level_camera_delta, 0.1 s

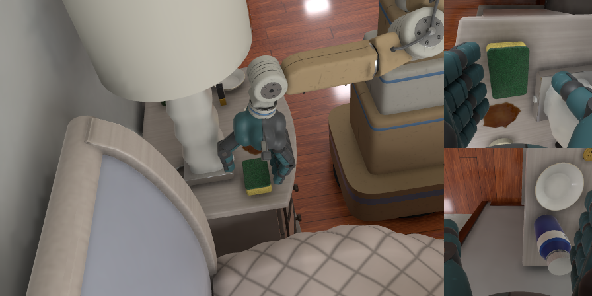R -174 769 1274, 0 100 0, 6 0 -100, 156, tips 0 -96 181, 43 93 184, 14 93 184, -14 93 184, -43 93 184. L -80 866 763, -23 97 2, -97 -23 -8, 90, tips 0 59 180, 43 -56 184, 14 -56 184, -14 -56 184, -43 -56 184. Camera 947, -13 72 69, 98 18 0

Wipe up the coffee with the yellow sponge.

R500500500500500500500 L501511504499501494490t500494500i500505500m500505500r500505500l500505500
